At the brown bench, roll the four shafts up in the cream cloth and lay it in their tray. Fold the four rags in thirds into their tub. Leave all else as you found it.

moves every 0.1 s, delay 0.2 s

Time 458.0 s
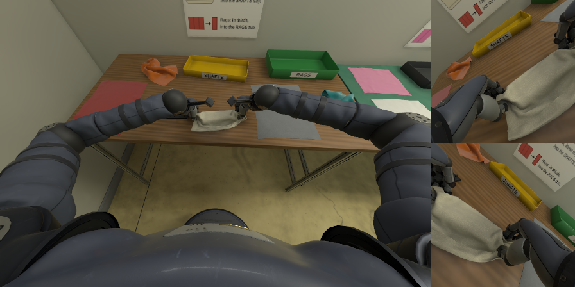C558 R525622363491600500483499598012t516540620i521565624m504569624r487568622l472570609e605567299 L476622360508600502501502400001t517454619i520440623m504436623r488435622l472433609e398580302 E503558

Rr500498500 Lt499506503m500500501r500503500
Rt500496501r500498500l501498500 Lt499506503i500500501m500500501r500503500l500503500
Lt500506502i500499501
Rt500498500
Rt500498501 Lt500503501r500502500l501502500
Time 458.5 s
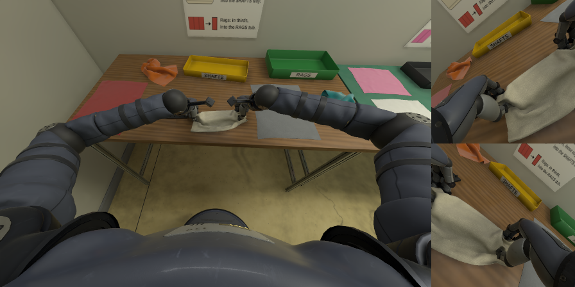C558 R525622363491600500483499598020t515533623i521566625m504569625r487564622l472566609e605567300 L476622360508600502501502400008t515461622i521440624m504437624r488440622l472438609e398580302 E503558

Lt500503501
hold
Rt500499500 Lt500503501i500499501
hold
hold
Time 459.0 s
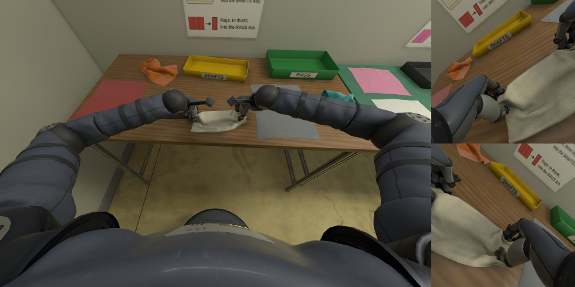C558 R525622363491600500483499598022t515531624i521566625m504569625r487564622l473565609e605567300 L476622360508600502501502400011t516464623i521439625m504437624r488443622l473441609e398580302 E503558

hold
hold
hold
hold
hold
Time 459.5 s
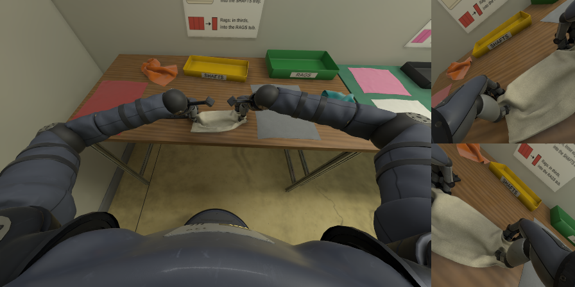C558 R525622363491600500483499598023t515530624i521566625m504569625r487564622l473565609e605567300 L476622360508600502501502400012t516465624i521439625m504437625r488443622l473441609e398580302 E503558

hold
hold
hold
Rt500502500i500499500m500499500 L500502500501500500500t500501500i500500499m500501500
R500500500501500500500t501512497i500495499m500497499 Lt500495499i500503499m500502500
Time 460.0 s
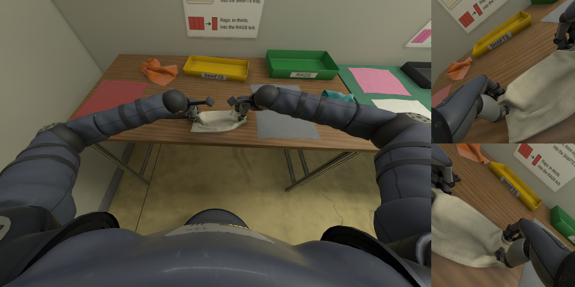C558 R525622363491600500483499598023t515530624i521566625m504569625r487564622l473565609e605567300 L476622360508600502501502400012t516465624i521439625m504437625r488443622l473441609e398580302 E503558

R499500500502500500500t502522492i500489497m500494498 L500502499502500500500t501485495i500508497m500505499
R499500499502500500500t503528487i500485495m500492497r500499500l500499500 L500502499503500500500t503476490i500513496m500507498
Rt503521490m500493498r500498500 L501501499t503476489i500514495m500507498r500501500l500501500
Rt502515493i499489496l500498500
Rt502515493i499488496 Li499515494m501507497r500502500l500502500
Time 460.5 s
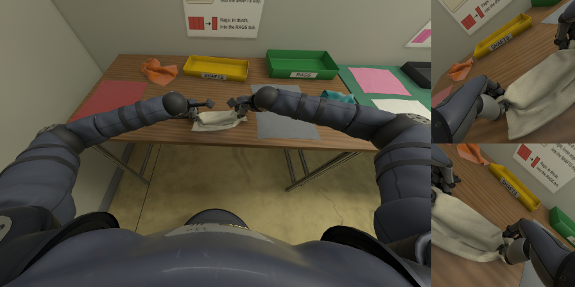C558 R525622363491600502483496598000t516546619i521561624m504563623r487563622l473565609e605568299 L476622360508599506501506400000t516456621i521441625m504441624r488443622l473441609e397581301 E503558

Rt502516493i499487496m501495499r500498500l500498500 Lt502479489i498516494m501508497r500502500
Rt502516492l500498500 Lr500502500l500502500
Rt502516492i499486495m500494499r500498500 Lt502478489
Rt502517491i499485495r500498500l500498500 Li499517493r500501500
Rm500494498 L499501500500500500500m500508497l500501500
Ri499484495m501494498 Li500518493r500501500
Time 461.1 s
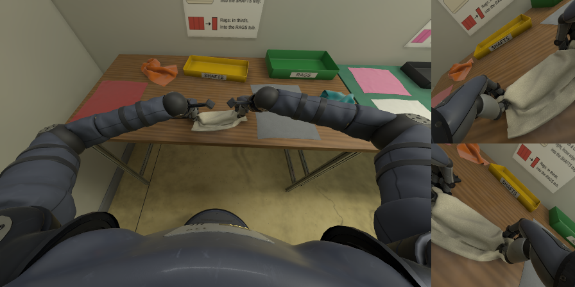C558 R525622363491600502483496598000t516547620i521561624m504562624r487559622l473561609e605568299 L476622360508599506501506400000t516455621i520441625m505442624r488446622l473444609e397581301 E503558

Rt503518491m501493498r500499500l500499500 Li500518493
R500499500t503519491l500499500 L500500500t502478489
R500498500i500484494r500499500 L500499500i498518493r500501500l500501500
R500497501t503520490i500483494m500493497r500498500l500498500 L500498499m500508497
R500497501m500492497 L500497499
R500497500 L500497500i499519493
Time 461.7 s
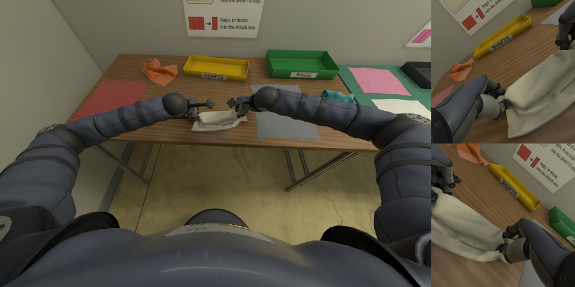C558 R525621363491600502483496598000t516546621i522561625m504561625r487558622l473560609e605567299 L476622360508599506501506400000t517455621i521441625m504443625r488447622l473445609e397581301 E503558

R500496500t502521489 L500497501t502477488
R500496500r500499500l500499500 L500497500r500501500l500501500
R500496500i497482493 L500496500i499519492m501507497
R500496500 L500495500t502476488
R500495500i498482493m501492497 L500494500
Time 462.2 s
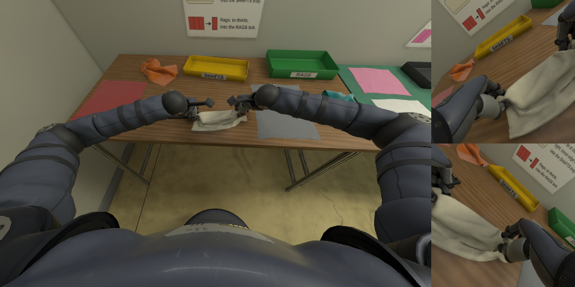C558 R525620363491600502483496598000t517546621i523561625m504561625r487556622l472558609e605567299 L476620359508599506501506400000t517455622i521441626m504444625r488448622l473446609e397580301 E503558

R500494499 L500494500m500508497
R500494499 L500495500i498520492r500501500l500501500
R500494500 L500495499m500508496
R500494500 L500494499t501475487
R500494500 L500494500r500501500l500501500
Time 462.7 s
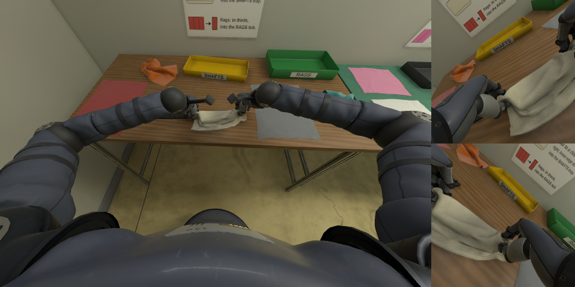C558 R525617363491600502483496598000t516546621i521561625m504561625r487555622l472557609e605565299 L476618360508599506501506400000t518455622i524441626m504446625r488449622l473447609e397579302 E503558

R500495500 L500495500i494520492
L500496500
Lm501507497
hold
Li496521491
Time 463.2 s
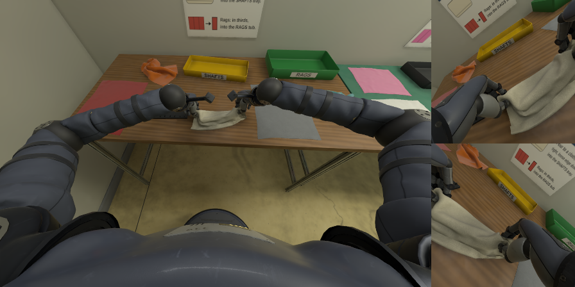C558 R525615363491600502483496598000t516546621i521561625m504561625r487555622l472557609e605565299 L476615360508599506501506400000t517454622i524441627m504446624r488450622l473448609e397578302 E503558

R500498500 L500499500
R500495500 L500496501
R500493501e501494501 L500493502500501500500
R500492502501501500500e500493501 L500492503i499522491e499493503
R501493502 L499493504
